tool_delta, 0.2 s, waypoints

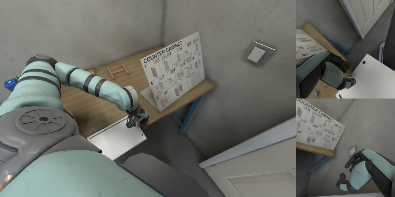R 398 181 186, 0 100 0, 6 0 100, 9, tips 14 24 90, 15 55 91, 5 37 62. L -60 513 240, -35 92 -17, -84 -39 -39, 25, tips 13 -21 104, 18 -58 105, 4 -58 105. Base. Head 29 50. Camera 564, -2 79 61, 100 3 0

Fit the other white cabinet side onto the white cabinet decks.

R500501500499500499499t500500500m500500499 L456496428516515489500t500500500i500499500m499501499 B500500500 E501500
